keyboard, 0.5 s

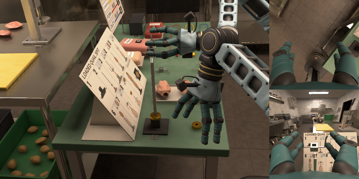R 20 390 890, -99 0 15, 15 0 99, 81, tips 19 -49 131, 19 49 131, -19 40 132, -19 -40 132. L 111 517 630, -28 94 -20, -43 7 90, 112, tips 19 66 131, 19 -66 131, -19 -66 131, -19 66 131. Base. Camera 729, -5 53 85, 100 9 0

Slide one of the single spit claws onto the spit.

R> f2 w2
